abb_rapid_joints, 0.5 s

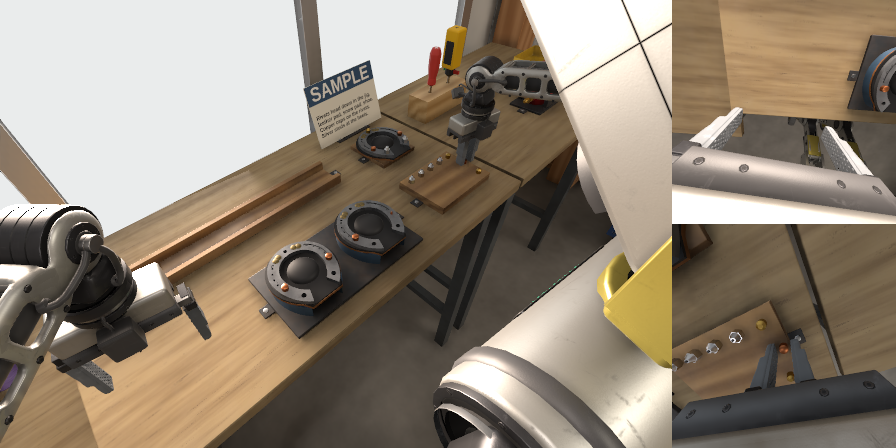R joints 84 56 -93 69 -91 81 -162, 515 -409 35, 0 0 -100, -8 -100 0, 20. L joints 98 78 -86 117 -83 100 -142, 361 343 167, 0 0 -100, -3 -100 0, 110. Torso joints 405. Base. Camera 62 246 582, 60 -35 -72, -56 -83 -6
T_ROB_R: MoveAbsJ [83.6,55.5,-92.7,68.9,-90.6,81.3,-161.6], vmax, fine, tool0;
T_ROB_R: g_MoveTo 20.0;
T_ROB_L: MoveAbsJ [98.3,77.8,-85.8,116.8,-82.6,100.5,-142.1], vmax, fine, tool0;
T_ROB_L: g_MoveTo 110.0;
Set_torso [405.0];
Set_base [0.0,0.0,0.0];

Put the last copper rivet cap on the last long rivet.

T_ROB_R: MoveAbsJ [83.5,55.4,-92.7,68.8,-90.6,81.1,-161.7], vmax, fine, tool0;
T_ROB_R: g_MoveTo 0.0;
